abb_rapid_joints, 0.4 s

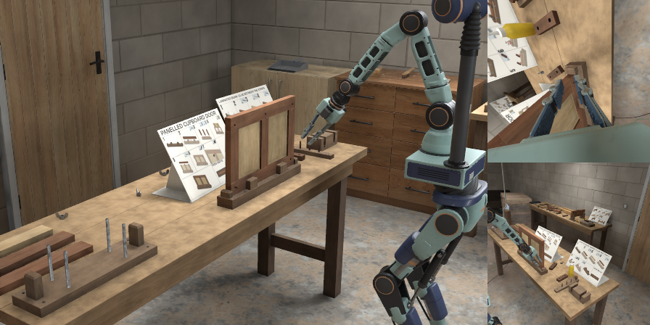R joints -3 17 6 127 16 0 78, 556 88 162, 57 12 -81, -82 -3 -58, 28. Torso joints 348. Base. Camera -702 2341 905, 55 -77 -32, -82 -58 0
MoveAbsJ [-3.2,17.5,6.0,127.3,16.2,-0.2,78.2], vmax, fine, tool0;
g_MoveTo 27.7;
Set_torso [347.8];
Set_base [0.0,0.0,0.0];

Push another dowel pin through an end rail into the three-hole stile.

MoveAbsJ [6.2,24.8,2.8,110.0,12.2,24.8,73.0], vmax, fine, tool0;
Set_base [-0.2,0.2,0.0];
